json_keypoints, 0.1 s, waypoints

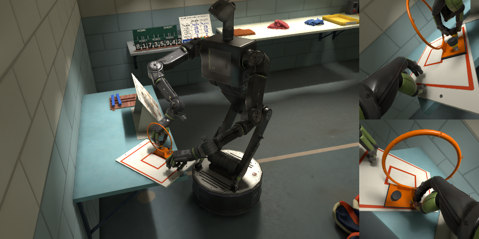R 550 -46 769, 9 -3 -100, 96 -28 9, 18, tips 14 32 125, 24 64 126, 6 64 125, -9 40 65, -21 39 59. L 631 137 739, 26 -32 -91, -57 71 -41, 29, tips 15 -25 124, 24 -69 125, 6 -70 125, -10 -40 66, -22 -39 59. Base. Camera 1428 1037 1724, -59 -62 -51, -70 71 -6
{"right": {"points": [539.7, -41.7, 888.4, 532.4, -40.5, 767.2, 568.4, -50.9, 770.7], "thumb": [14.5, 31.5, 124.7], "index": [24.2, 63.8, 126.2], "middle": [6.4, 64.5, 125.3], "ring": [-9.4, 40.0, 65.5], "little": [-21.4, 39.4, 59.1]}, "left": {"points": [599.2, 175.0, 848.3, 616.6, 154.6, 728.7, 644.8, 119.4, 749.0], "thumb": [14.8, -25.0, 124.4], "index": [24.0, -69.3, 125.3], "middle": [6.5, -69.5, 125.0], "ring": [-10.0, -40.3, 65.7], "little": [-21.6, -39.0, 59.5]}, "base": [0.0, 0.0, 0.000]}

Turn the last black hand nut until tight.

{"right": {"points": [540.9, -40.9, 887.9, 544.2, -38.3, 767.5, 559.7, -53.3, 769.5], "thumb": [16.5, 47.3, 119.3], "index": [22.2, 52.7, 122.6], "middle": [6.4, 56.0, 122.7], "ring": [-9.9, 40.5, 63.0], "little": [-20.9, 39.4, 57.8]}, "left": {"points": [597.0, 176.1, 838.9, 610.5, 161.2, 716.4, 646.1, 115.7, 742.2], "thumb": [13.7, -11.1, 125.5], "index": [24.0, -69.5, 125.3], "middle": [6.4, -69.7, 125.1], "ring": [-10.1, -40.4, 65.8], "little": [-21.3, -39.1, 59.5]}, "base": [-0.5, -0.1, 0.000]}
